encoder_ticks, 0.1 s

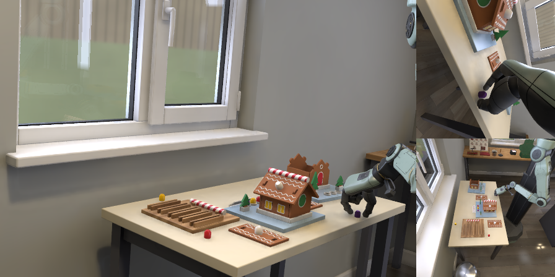R joints 90 -39 130 30 -55 -87, 156 -251 21, -19 -45 -87, 92 -39 0, 16, tips 19 32 149, 21 80 150, 8 53 90, -13 48 80. Torso joints 688. Base. Camera 524 1464 501, 8 -98 -17, -99 -9 8
3075,1609,3528,2384,1418,1062,16,19,32,149,21,80,150,8,53,90,-13,48,80,688,0,0,2048

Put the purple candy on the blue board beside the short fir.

3075,1609,3528,2384,1418,1063,9,19,38,149,21,77,151,7,53,90,-13,48,80,688,0,0,2048
